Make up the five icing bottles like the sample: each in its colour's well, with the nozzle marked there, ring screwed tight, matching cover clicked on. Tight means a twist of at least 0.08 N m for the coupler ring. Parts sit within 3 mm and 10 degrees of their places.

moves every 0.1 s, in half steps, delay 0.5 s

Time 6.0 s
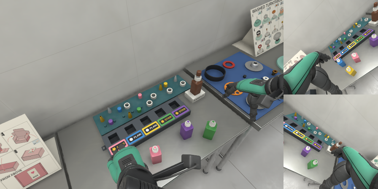C547 R573621340500600500456501590096t515488623i521606624m504606625r487607622l472604602e650625328 L485614288500600500544500410096t515512623i521394624m504394625r487393622l472396602e461626218

hold
R501494499 L501494499
R503480497e497488494 L503480497e504484498
R501462496501500501500e497472489 L501464496501500501500e507468496
R501448496e497458486 L501448496e510454493
R501446496e493458487 L503444494e511454500
R501442499e491456486 L501442499e510452501
R499450501e497456486 L499452501e510454495
R500458503e500460486 L500460503e508458491
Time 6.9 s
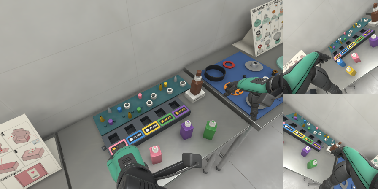C547 R573618340500600500456501590096t515488623i521606624m504606625r487607622l472604602e649625328 L486612288500600500544500410096t515512623i521394624m504394625r487393622l472396602e461626219

R500460500e500462486 L500460500e508458491
R500458500e498462487 L500456500e510458493
R500458500e498460487 L500456500e508458494
R500460500e498462487 L501460501e508460494
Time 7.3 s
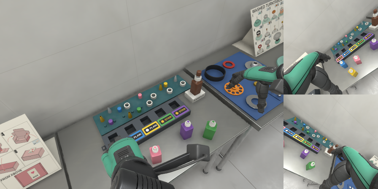C547 R574606339500600500456500590096t515488623i521606624m504606625r487607622l472604602e648615325 L486600287499600501544501410096t515512623i521394624m504394625r487393622l472396602e463616219

R499460501e494464489 L500458503e508460497
R499462501e493468487 L500462503e508462497
R499472501e497472486 L499472501499500499500e508468491
R500486503499500499500e498484490 L499486501e506484494
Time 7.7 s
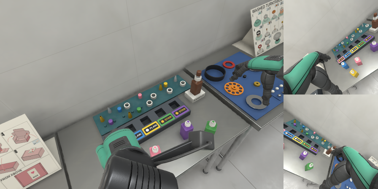C547 R573598340500600500456500590096t515488623i521606624m504606625r487607622l472604602e648607322 L486591287499600500544501410096t515512623i521394624m504394625r487393622l472396602e465607217

R499498501 L499498501
hold
R499498501
hold
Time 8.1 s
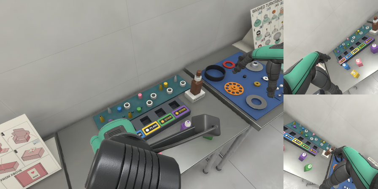C547 R573590340500600500456500590096t515488623i521606624m504606625r487607622l472604602e647600320 L486583288499600500544501410096t515512623i521394624m504394625r487393622l472396602e467598217

hold
hold
R501498499 Li501500500r500513502l500503502
Li502500500m501500500r501546492l502524507
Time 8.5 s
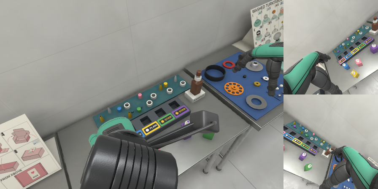C547 R573590340501600499456501590096t515488623i521606624m504606625r487607622l472604602e647598318 L485583288500600500544500410096t515512623i521394624m504394625r487393622l472396602e468596216

Li502500500m502500500r502561468l506556494
Lr502550450l507561465
Lr501520456l504538454
Lr501504475l501510464
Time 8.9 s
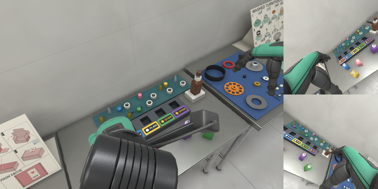C547 R573589340501600499456501590096t515488623i521606624m504606625r487607622l472604602e646598318 L485583288500600500544500410096t515512623i521394624m504394625r487393622l472396602e468596216

Ll500499488
Ll501500498
Lr500500498l501500498
Ri501500500r500487501l500497502 Lr500500499l500499497
